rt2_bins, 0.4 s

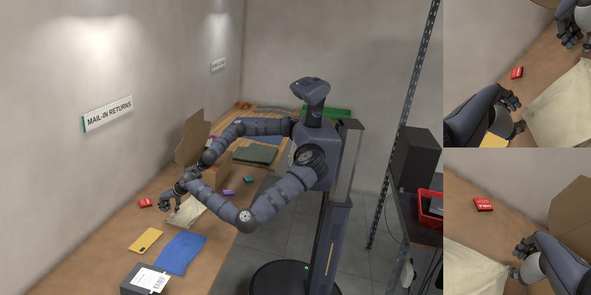R 608 -42 874, 1 -1 -100, 90 -44 1, 23, tips 15 28 125, 21 66 126, 4 66 125, -12 66 121, -27 68 110. L 653 167 871, 2 0 -100, -89 45 -2, 26, tips 15 -26 124, 21 -67 125, 4 -67 126, -13 -68 122, -28 -70 109. Base. Camera 305 1367 1742, 10 -91 -41, -99 -12 3

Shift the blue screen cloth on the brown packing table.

0 107 133 162 128 127 156 174 128 125 127 128 132 127 128 131 128 128 132 128 128 132 128 118 146 149 128 128 128 167 128 130 128 128 126 128 128 125 128 128 125 128 128 126 128 128 128 128
